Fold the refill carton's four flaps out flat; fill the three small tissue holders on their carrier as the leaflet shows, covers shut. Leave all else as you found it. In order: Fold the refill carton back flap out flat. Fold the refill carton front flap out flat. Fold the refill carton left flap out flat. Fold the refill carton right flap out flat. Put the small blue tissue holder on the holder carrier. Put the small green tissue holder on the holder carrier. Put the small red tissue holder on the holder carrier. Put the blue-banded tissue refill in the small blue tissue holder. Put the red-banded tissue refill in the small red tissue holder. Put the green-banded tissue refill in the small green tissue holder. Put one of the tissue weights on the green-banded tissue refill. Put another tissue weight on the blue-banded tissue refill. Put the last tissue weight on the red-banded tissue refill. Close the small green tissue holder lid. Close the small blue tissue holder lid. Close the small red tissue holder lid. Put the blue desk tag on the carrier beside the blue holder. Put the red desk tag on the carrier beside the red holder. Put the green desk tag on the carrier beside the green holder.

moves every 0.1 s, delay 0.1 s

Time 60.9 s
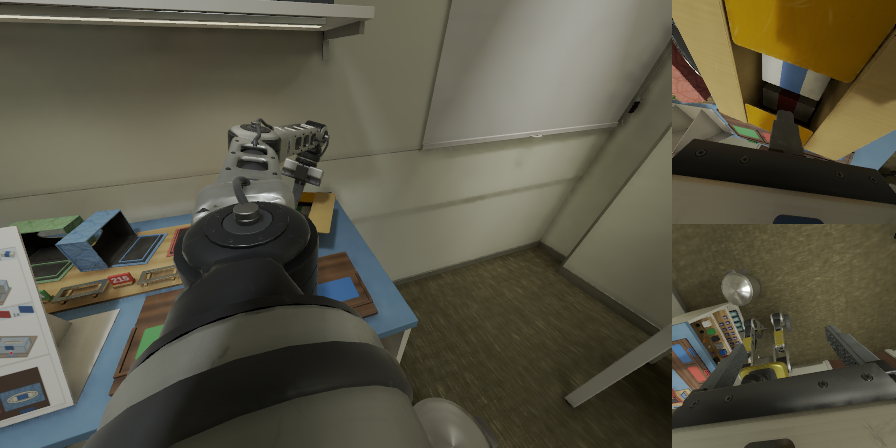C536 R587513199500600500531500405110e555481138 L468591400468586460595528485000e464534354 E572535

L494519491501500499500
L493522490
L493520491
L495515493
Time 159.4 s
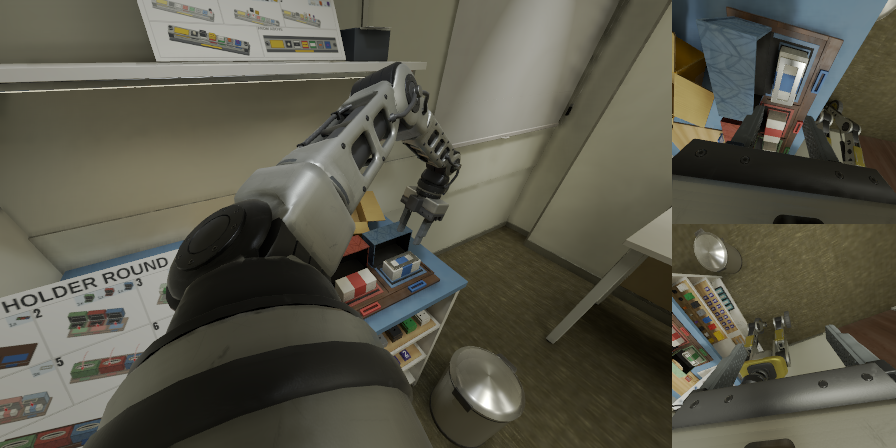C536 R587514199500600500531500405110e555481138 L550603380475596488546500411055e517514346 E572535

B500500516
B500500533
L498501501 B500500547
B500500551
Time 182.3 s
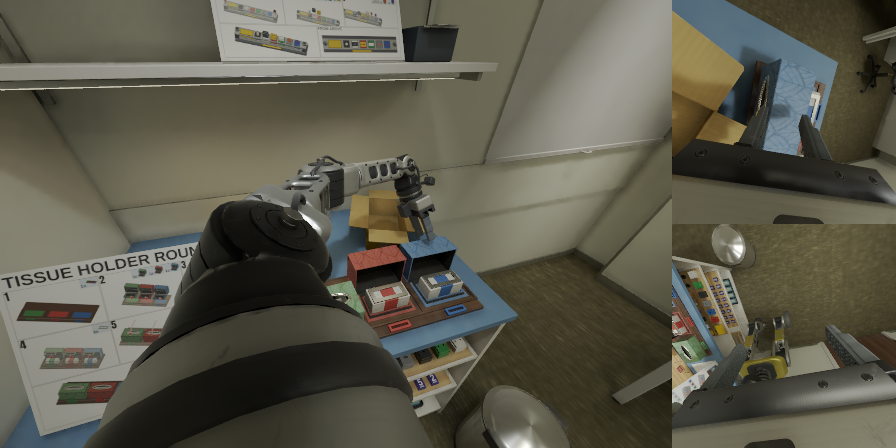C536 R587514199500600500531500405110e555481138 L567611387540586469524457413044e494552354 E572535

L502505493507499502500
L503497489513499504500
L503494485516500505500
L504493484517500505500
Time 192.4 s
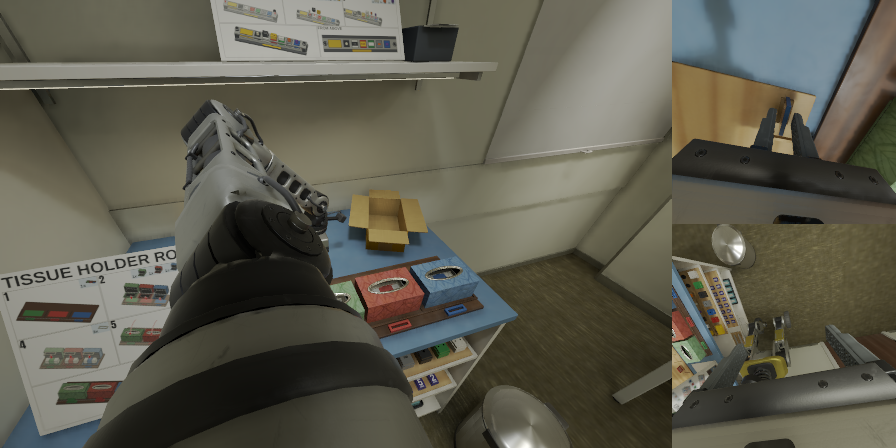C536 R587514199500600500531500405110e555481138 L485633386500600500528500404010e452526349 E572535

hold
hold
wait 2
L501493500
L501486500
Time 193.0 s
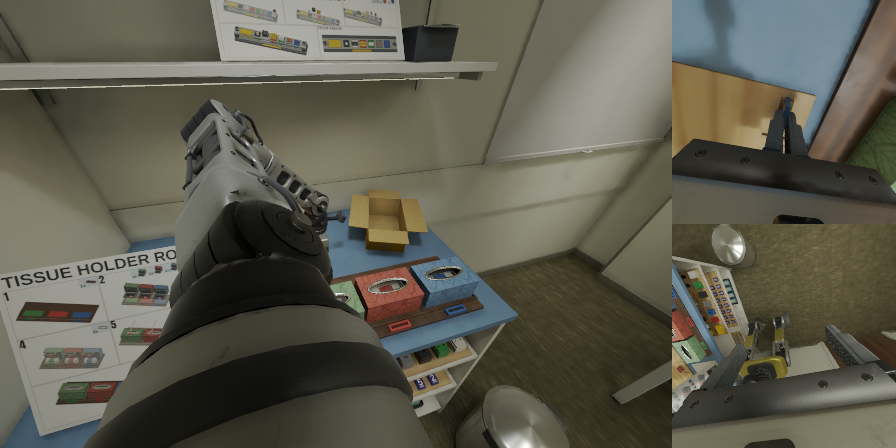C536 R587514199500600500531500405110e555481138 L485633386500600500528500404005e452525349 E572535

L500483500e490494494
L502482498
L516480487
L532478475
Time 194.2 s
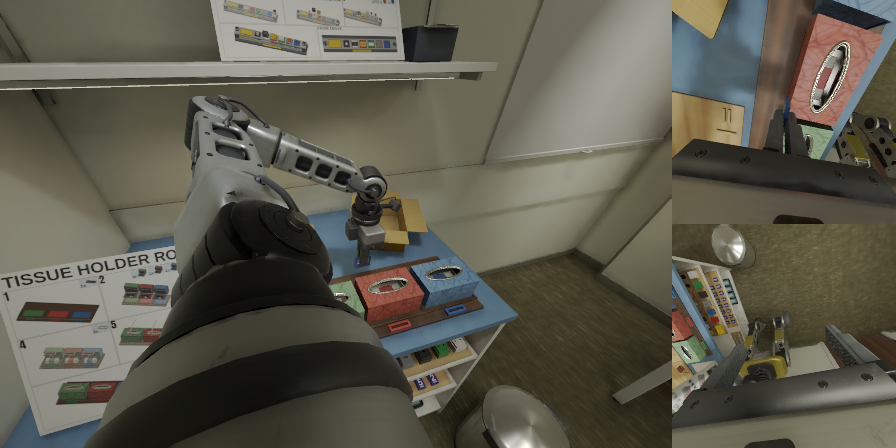C536 R587514199500600500531500405110e555481138 L522607359500600500528500404005e457527351 E572535

L550498477
L551499481
L552500485e548528507
L553501488e551524503
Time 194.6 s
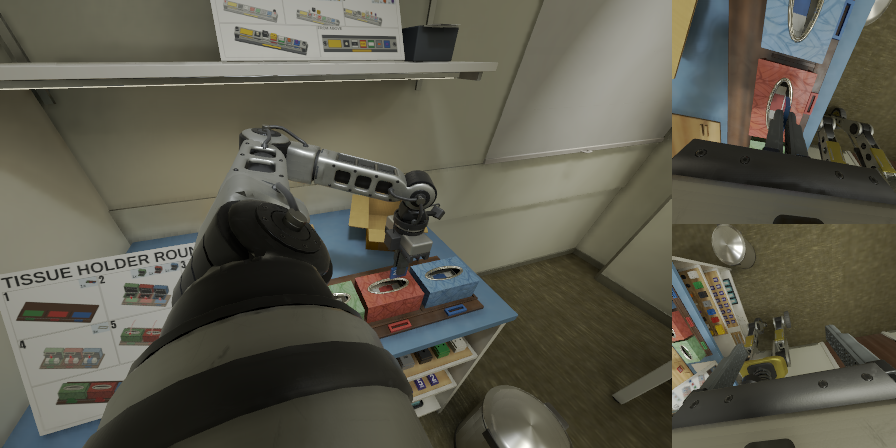C536 R587514199500600500531500405110e555481138 L543606349499600500528500404005e476541356 E572535

L554502490500501499500e552520499
L553505490e552521494
L547517493e546519491
L539532495
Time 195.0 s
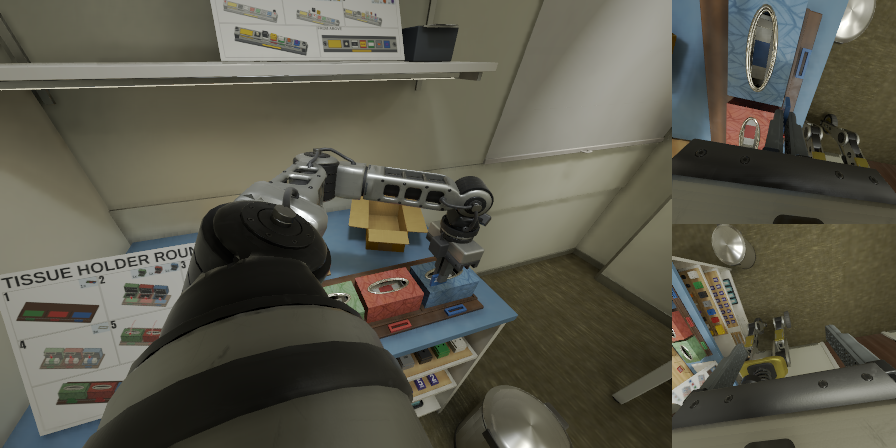C536 R587514199500600500531500405110e555481138 L567608345500600499527499404005e498550354 E572535

L530543498
L520546500
L509531501
L502511501
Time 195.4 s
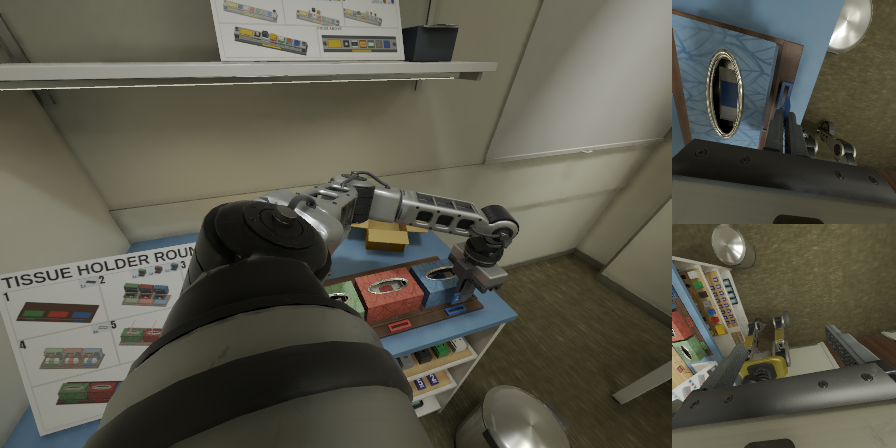C536 R587514199500600500531500405110e555481138 L578626344499600499527500404005e508557349 E572535

hold
hold
L500505502506500496500
L500510502511499492500
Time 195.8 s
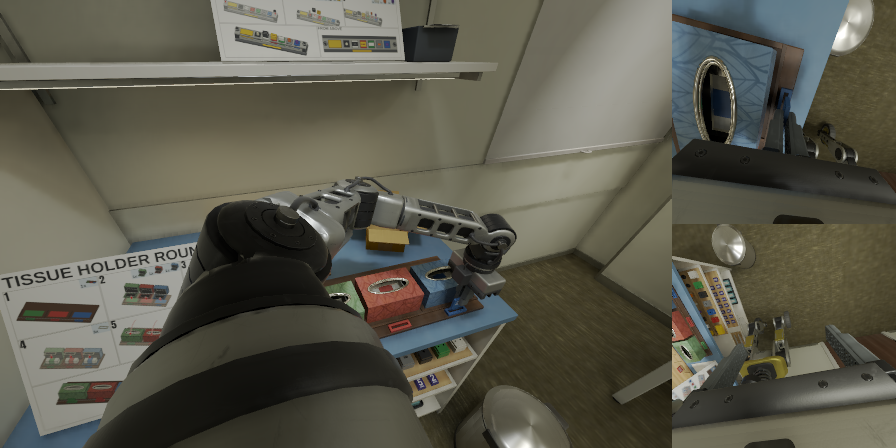C536 R587514199500600500531500405110e555481138 L579627344501600501527501404005e507557349 E572535

L499509500511499493500
L500506499508499496500
L500503498503500498500
L499502497499501499500
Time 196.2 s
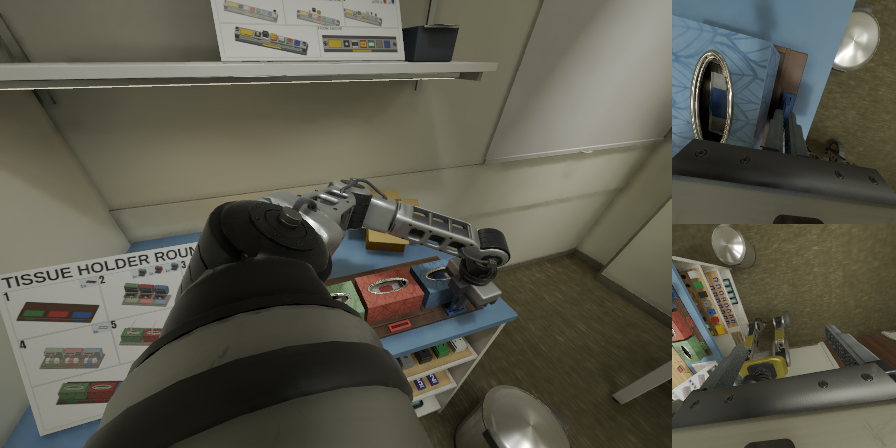C536 R587514199500600500531500405110e555481138 L578630344509598515529512405005e505558349 E572535

L498504499493501502500
L498504501489501505500
L500504502490500507500
L501504502494500507500
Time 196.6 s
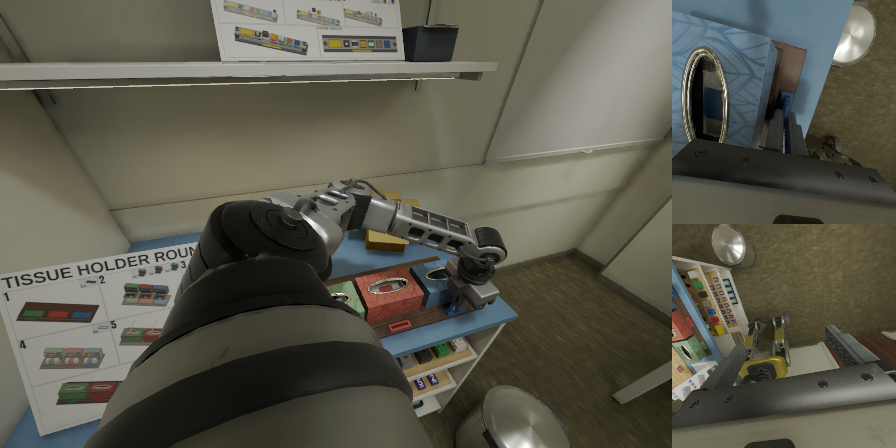C536 R587514199500600500531500405110e555481138 L578631344505600504527502404005e506559349 E572535

L500503501497500504500
hold
hold
L500500500500500500510
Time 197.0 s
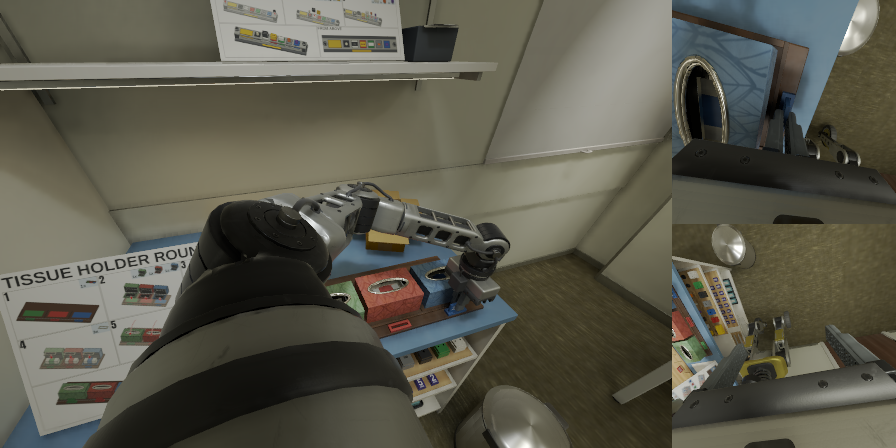C536 R587514199500600500531500405110e555481138 L578632344500600500527500404005e508559348 E572535

L500500500500500501509
hold
hold
hold
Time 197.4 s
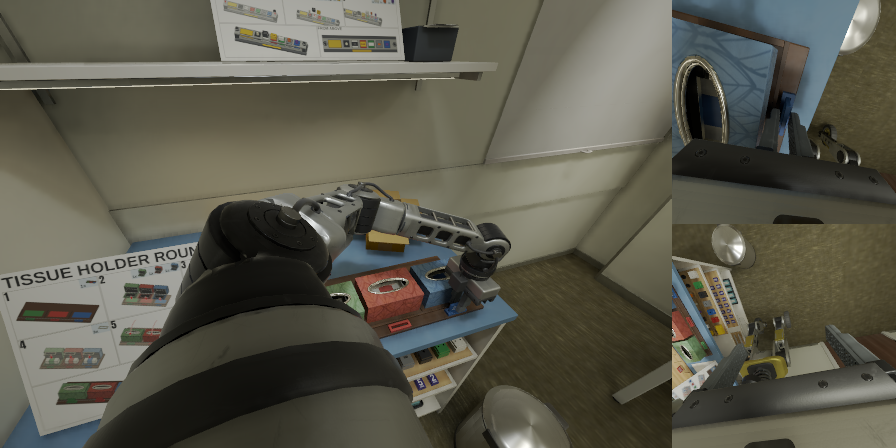C536 R587514199500600500531500405110e555481138 L578632344499600500527500404014e509559348 E572535

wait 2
L500486501
L499471501
L494460502
L486459503
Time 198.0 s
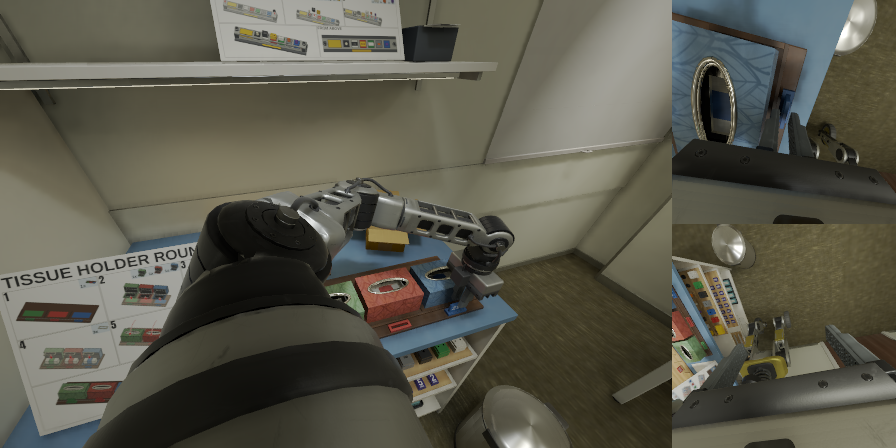C536 R587514199500600500531500405110e555481138 L578624344500600500527500404014e506555350 E572535

L469472507500500500500
L454490511
L446499512
L446500512500500500503
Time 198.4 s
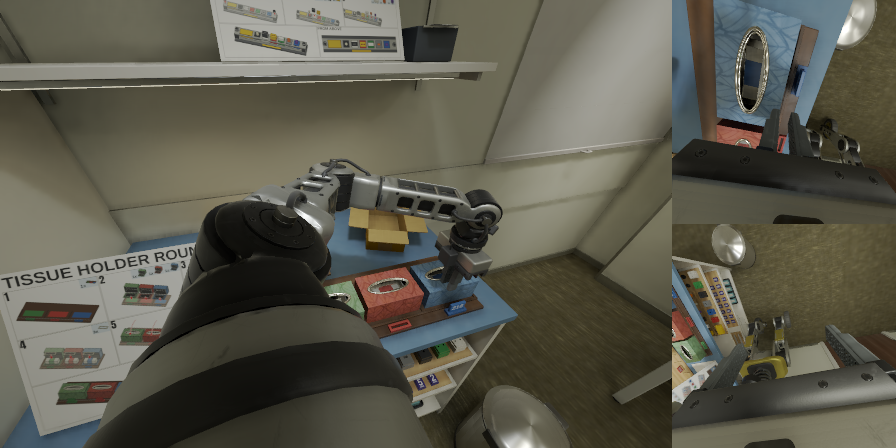C536 R587514199500600500531500405110e555481138 L562614348500600500527500404014e489548355 E572535

L446501512
L446501512
L446500512
L446500512
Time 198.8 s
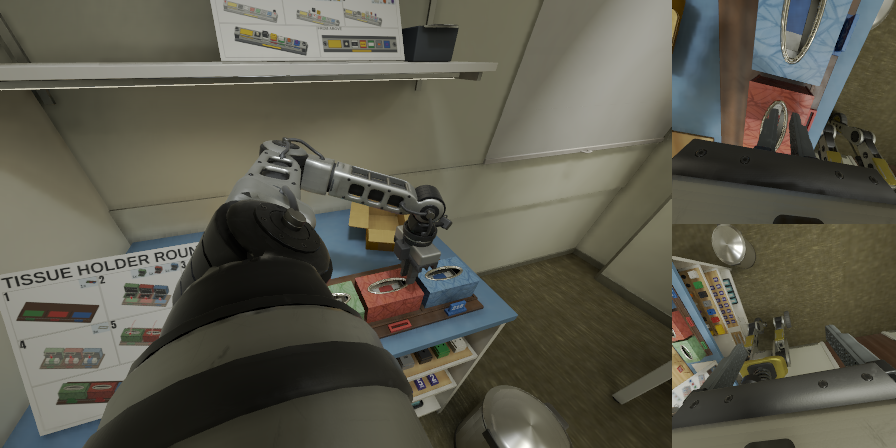C536 R587514199500600500531500405110e555481138 L539614354500600501527501404017e467536355 E572535

L446500512
L446500512499500501503
L446500512e467471482
L447500512500500500500
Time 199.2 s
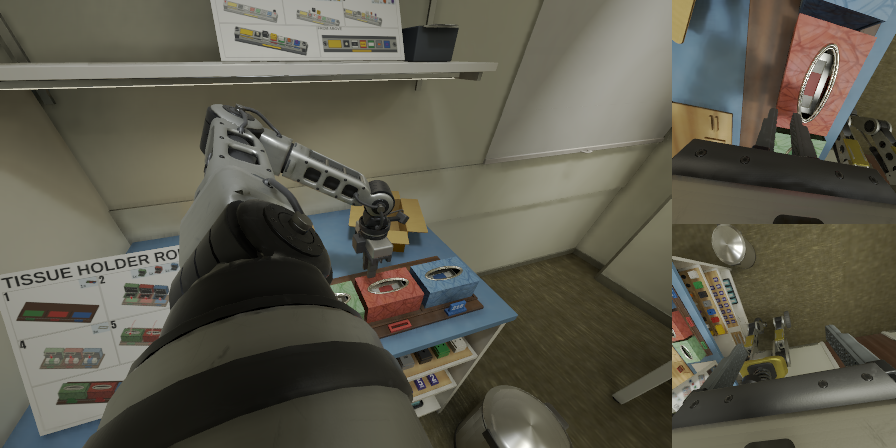C536 R587514199500600500531500405110e555481138 L515614359499600500527500404020e452522348 E572535

L447500512
L446500512
L446502512
L447504512500500500503e481487481
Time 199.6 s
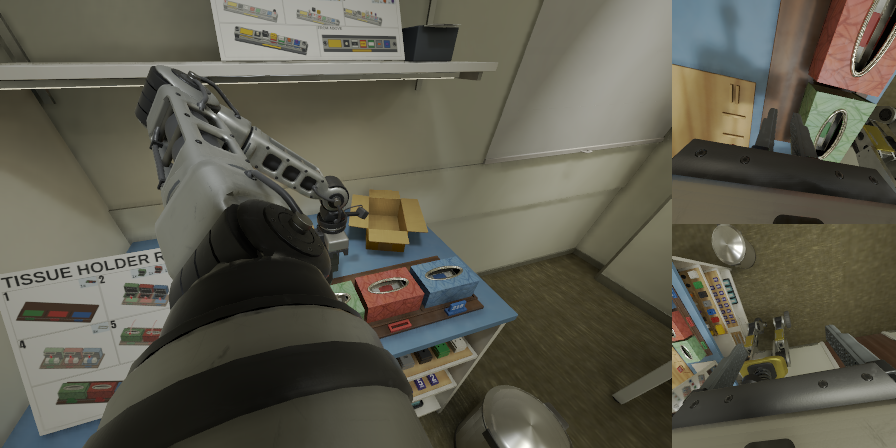C536 R587513199500600500531500405110e555481138 L492614364500600500527500404020e442511339 E572535

L447506512
L447508512
L447511512
L448513512e487507490
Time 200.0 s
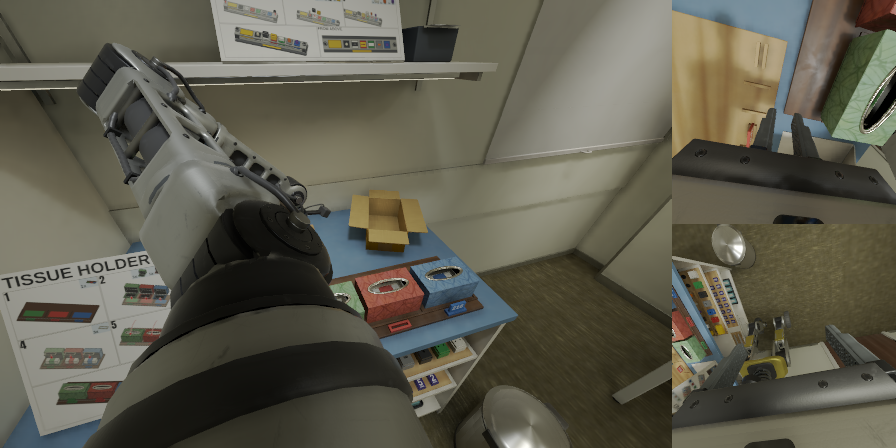C536 R587514199500600500531500405110e555481138 L468618370500600500527500404023e435509333 E572535

L448514512e486512491
L452513511e488513493
L470508506500500501500e493509496
L490503502e498503499
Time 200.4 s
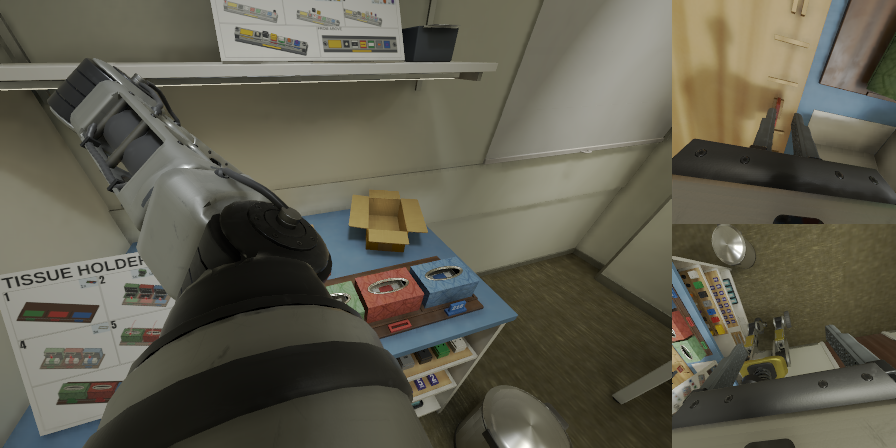C536 R587514199500600500531500405110e555481138 L447623375500600500527500404023e430515330 E572535

hold
hold
L500509500500499500500
L500519500
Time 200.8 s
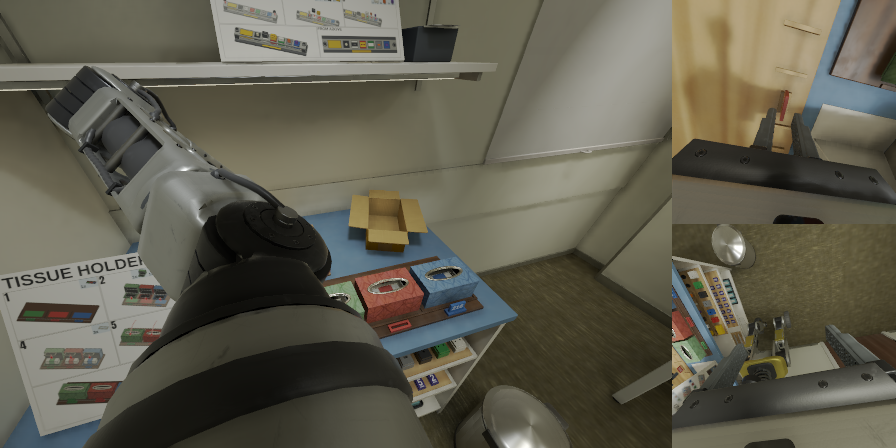C536 R587514199500600500531500405110e555481138 L446624375500600500527500404023e430515331 E572535

L500523501500499500500
L500521501
L500512500
hold
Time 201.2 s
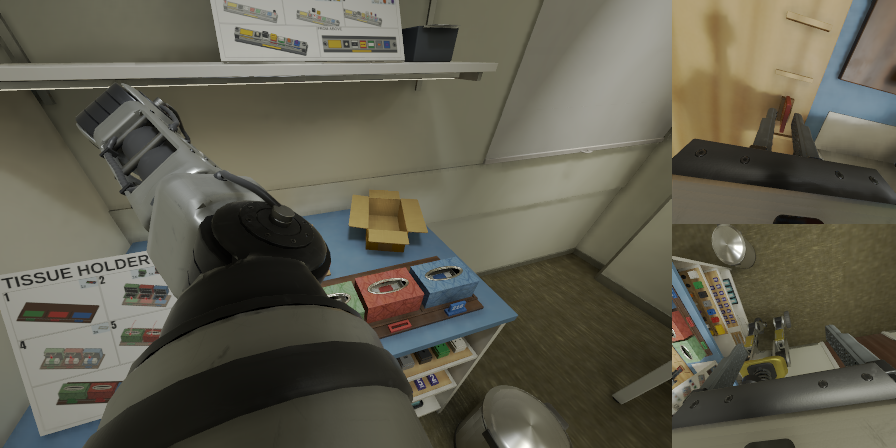C536 R587514199500600500531500405110e555481138 L446633375500600500529500404023e433520335 E572535

hold
L500500500500500500477
hold
hold
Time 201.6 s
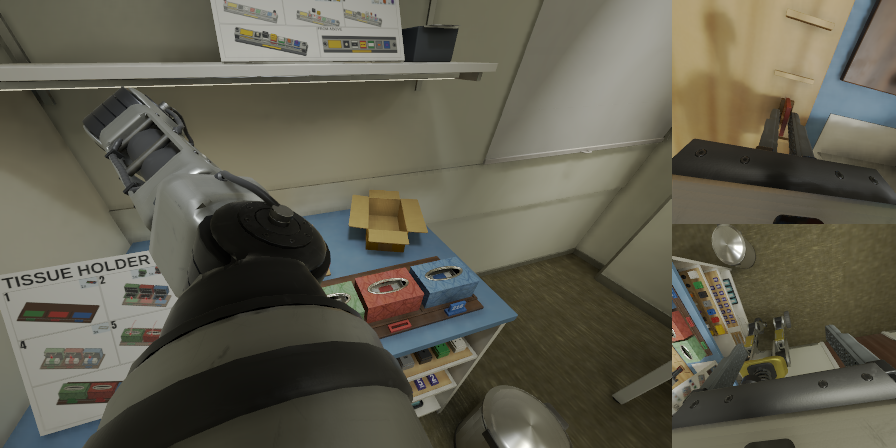C536 R587514199500600500531500405110e555481138 L446633375500600500529500404005e433520335 E572535

hold
hold
hold
L500494500
L500487500
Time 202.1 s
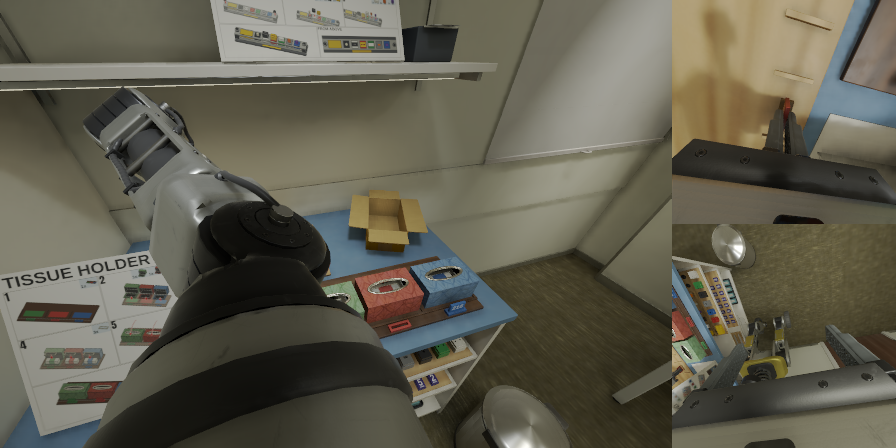C536 R587514199500600500531500405110e555481138 L446633375500600500529500404005e432520334 E572535

L500483500
L503481499
L518476499
L534472499e504485498
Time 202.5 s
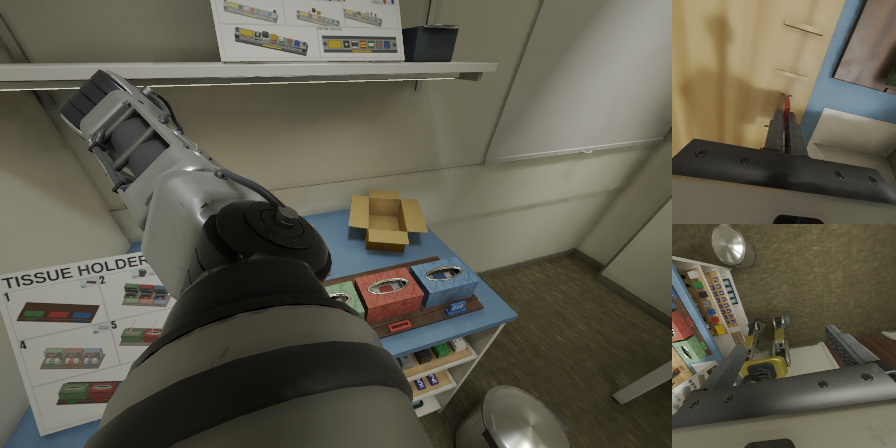C536 R587514199500600500531500405110e555481138 L450624375500600500529500404005e432514331 E572535

L542470498
L543470498
L544473496
L546477494
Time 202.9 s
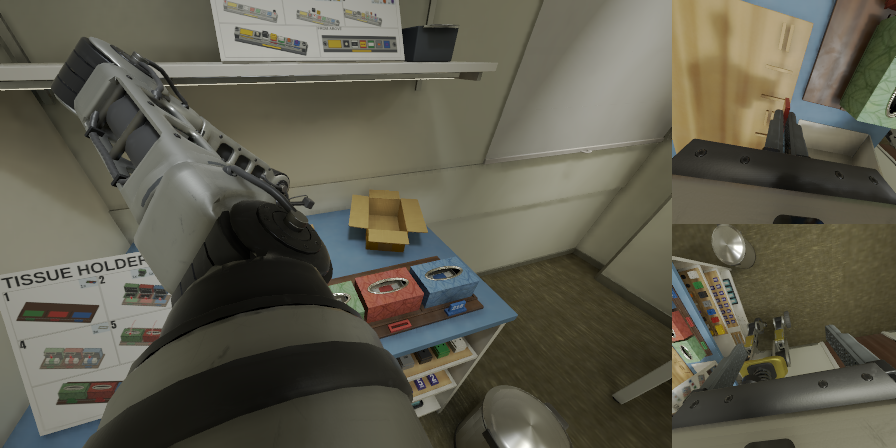C536 R587514199500600500531500405110e555481138 L468611374499600500529500404005e435507332 E572535

L548486490
L549494485e511505513
L548499480500501499500
L547500476
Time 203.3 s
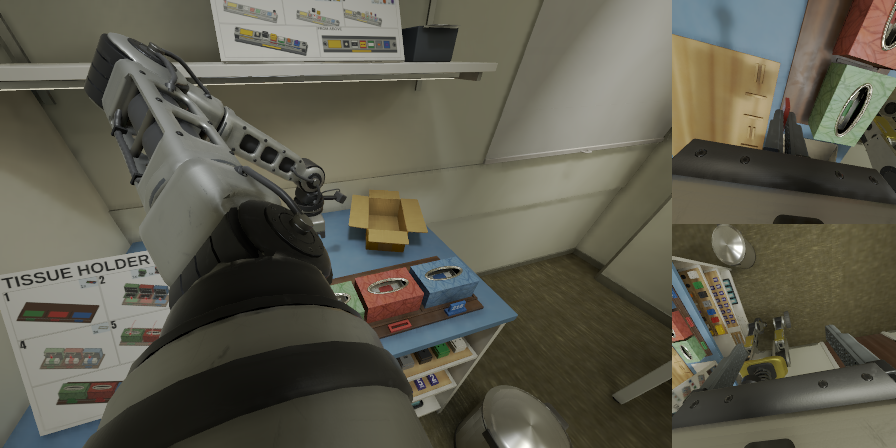C536 R587514199500600500531500405110e555481138 L489607367500600500528500404005e440508337 E572535

L545500473
L544500471
L543501470
L543501470
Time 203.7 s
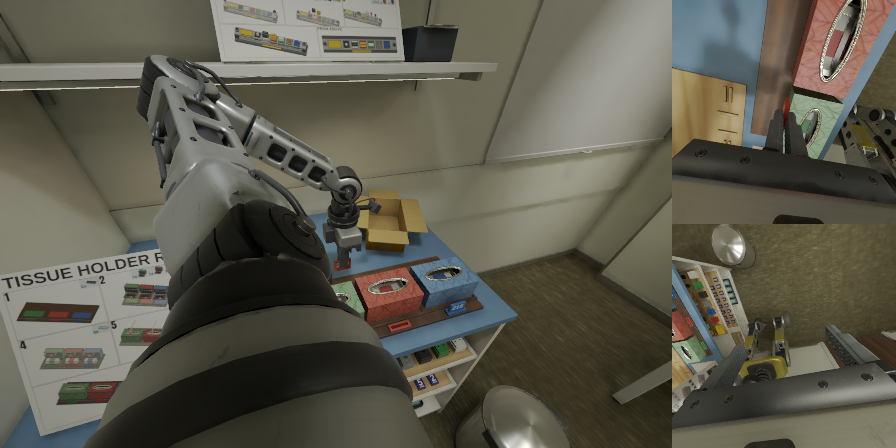C536 R587514199500600500531500405110e555481138 L509607355500600500528500404005e448514344 E572535

L543500470
L543500470
L543501470499501500500
L542504472
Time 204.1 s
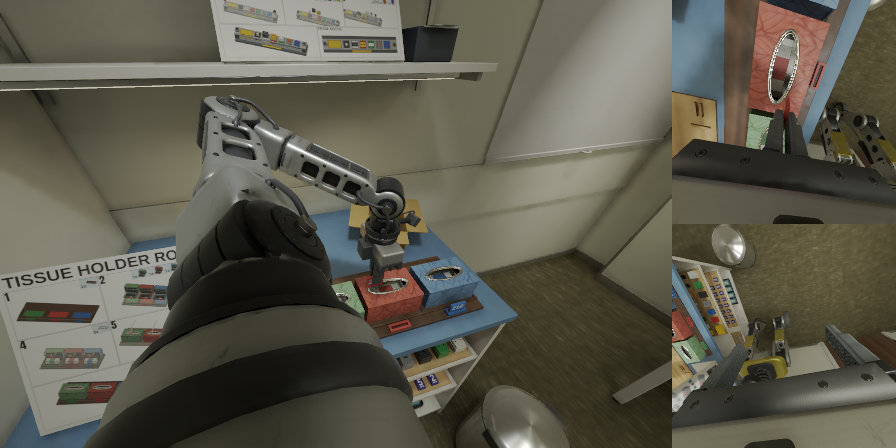C536 R587514199500600500531500405110e555481138 L527607341500600500527500404005e460528353 E572535

L536516476500500500500
L528531481
L515543489
L504546496
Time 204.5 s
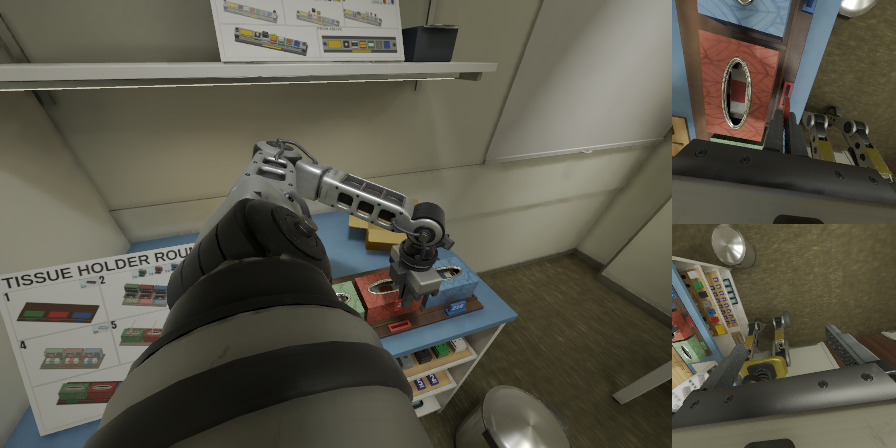C536 R587514199500600500531500405110e555481138 L539619333499600500527500404005e474545355 E572535

L500530500
L499510500
hold
hold
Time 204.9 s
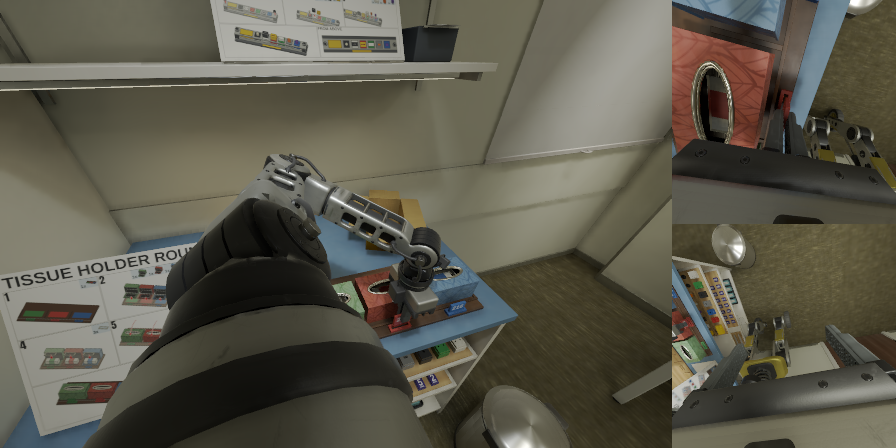C536 R587514199500600500531500405110e555481138 L539627333500600500527500404005e475548355 E572535

hold
hold
L500504501502500507500
L499508501505501513500e523516499
L500509500506501512500e523516498
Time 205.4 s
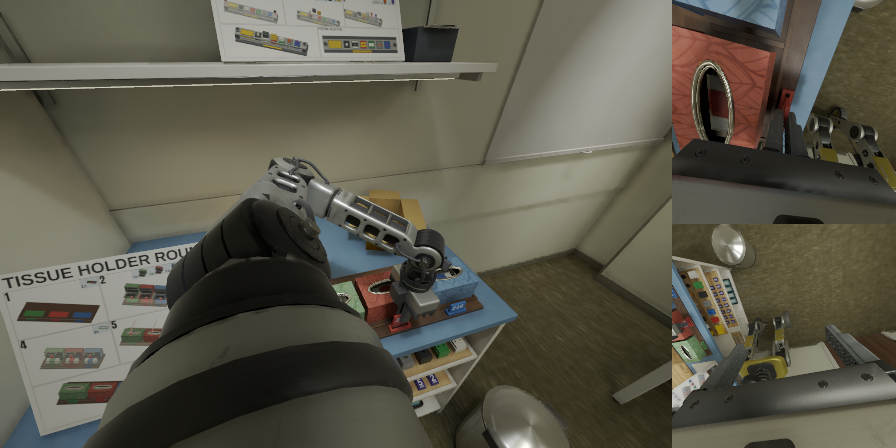C536 R587514199500600500531500405110e555481138 L539629333490599503526505404005e480551354 E572535

L501506500505501508500
L501503498
L502502498499500499500
L503503500495499494500
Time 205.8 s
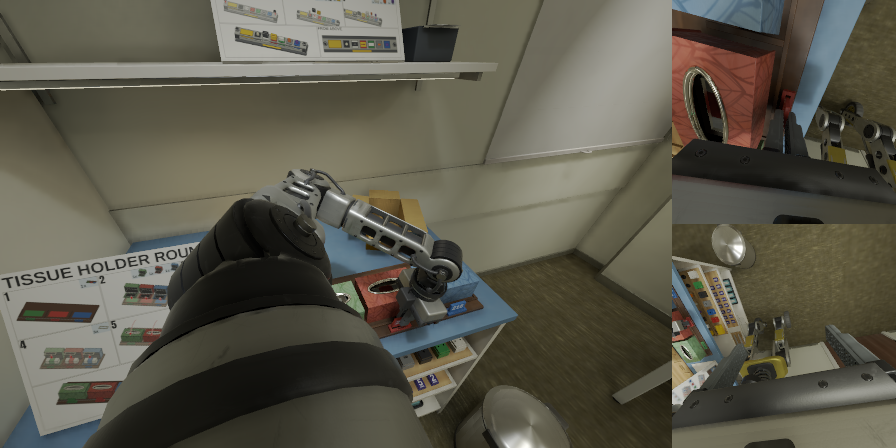C536 R587514199500600500531500405110e555481138 L540630333484598507525511404005e484555354 E572535

L502503502493499491500
L499504501495499489500
L499504501499500490500
L499502501500500494500
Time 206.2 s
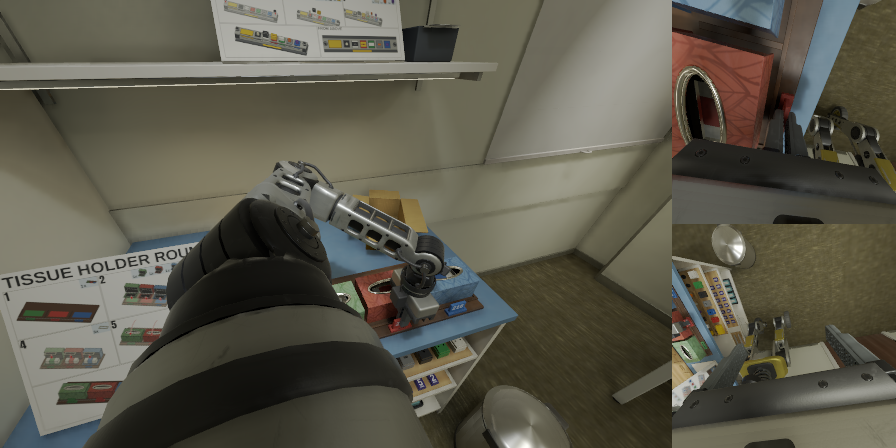C536 R587514199500600500531500405110e555481138 L540632333498600500527501404005e477550355 E572535

hold
hold
hold
L500500500500500500510
L500500500500500500509
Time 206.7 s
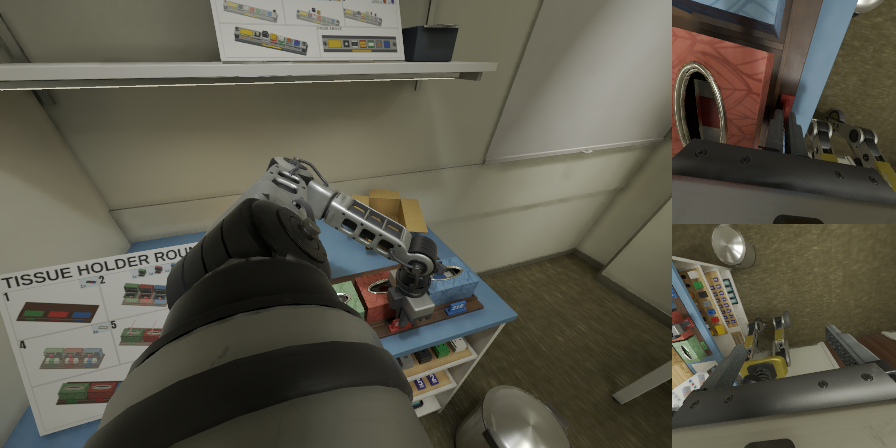C536 R587514199500600500531500405110e555481138 L539632333500600500527500404005e476549355 E572535

hold
hold
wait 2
L500487500
L500471501
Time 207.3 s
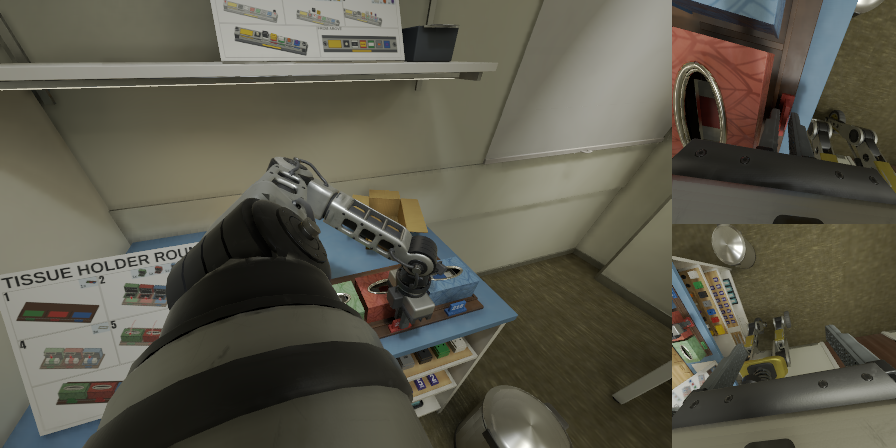C536 R587514199500600500531500405110e555481138 L539632333500600500527500404014e476548355 E572535

L498458501
L494453503500500501500
L479463512500500502500
L463478521499500503500
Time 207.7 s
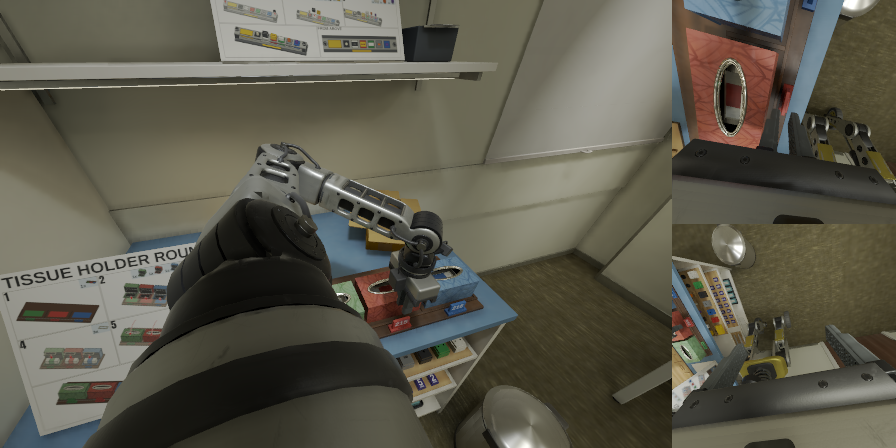C536 R587514199500600500531500405110e555481138 L537613335500600500527500404014e469538355 E572535

L454491525499500504500
L452498527499500504503
L452500528498501504500
L451500528498500504500
